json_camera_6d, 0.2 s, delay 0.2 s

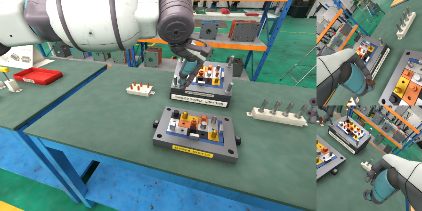R 416 46 358, 0 79 61, 11 -61 79, 23, tips 21 37 153, 33 79 155, 9 80 155. L 100 -83 538, -14 70 70, -68 45 -58, 0, tips 21 -44 153, 24 -71 155, 9 -56 79. Base. Camera 427, 0 -79 -61
{"right": {"position": [0.416, 0.046, 0.358], "rotation": [-0.994, -0.067, 0.090, 0.112, -0.606, 0.787], "gripper": 0.023, "thumb": [0.021, 0.037, 0.153], "index": [0.033, 0.079, 0.155], "middle": [0.009, 0.080, 0.155]}, "left": {"position": [0.100, -0.083, 0.538], "rotation": [0.718, 0.559, -0.413, -0.681, 0.445, -0.581], "gripper": 0.000, "thumb": [0.021, -0.044, 0.153], "index": [0.024, -0.071, 0.155], "middle": [0.009, -0.056, 0.079]}, "base": [0.000, 0.000, 0.000]}

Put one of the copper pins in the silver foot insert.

{"right": {"position": [0.416, 0.046, 0.358], "rotation": [-0.994, -0.067, 0.089, 0.112, -0.607, 0.787], "gripper": 0.023, "thumb": [0.021, 0.036, 0.153], "index": [0.033, 0.079, 0.155], "middle": [0.009, 0.080, 0.154]}, "left": {"position": [0.165, -0.024, 0.496], "rotation": [0.733, 0.550, -0.400, -0.665, 0.454, -0.594], "gripper": 0.000, "thumb": [0.022, -0.050, 0.151], "index": [0.025, -0.064, 0.153], "middle": [0.009, -0.056, 0.079]}, "base": [0.000, 0.000, 0.000]}
